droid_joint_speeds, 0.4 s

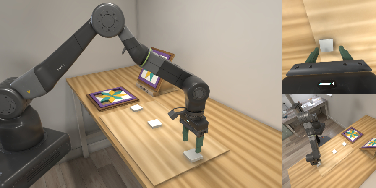R joints 60 63 60 0 58 -19, 318 -586 65, 0 1 -100, 66 75 1, 70. Torso joints 502. Base. Camera -387 -709 584, 83 39 -40, 41 -91 -4

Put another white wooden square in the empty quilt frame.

[0.03, 0.08, -0.04, 0.00, -0.04, -0.03, 0.36, 0.000, 0.000, 0.000, 0.000]
